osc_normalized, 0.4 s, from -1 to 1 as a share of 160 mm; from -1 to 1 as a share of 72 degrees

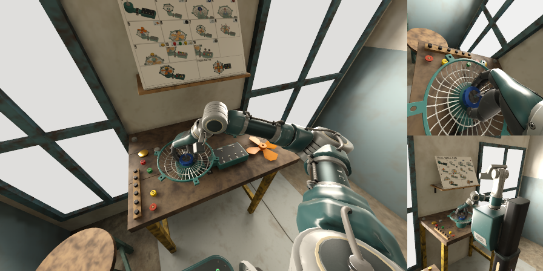R 410 -81 89, 0 0 -100, 59 81 0, 49, tips 10 13 124, 24 76 125, 7 78 125, -10 40 61, -21 40 55. Base. Head -21 43. Camera 70 -33 498, 71 -26 -66, -36 -93 -2

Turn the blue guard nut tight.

[-0.001, 0.002, 0.001, 0.000, 0.000, 0.000, -0.26, 0.023, -0.024, 0.000, -0.004, 0.059, -0.001, -0.001, 0.027, 0.003, 0.000, 0.000, 0.015, -0.001, -0.005, 0.030, 0.000, 0.000, 0.000, 0.000, 0.000]
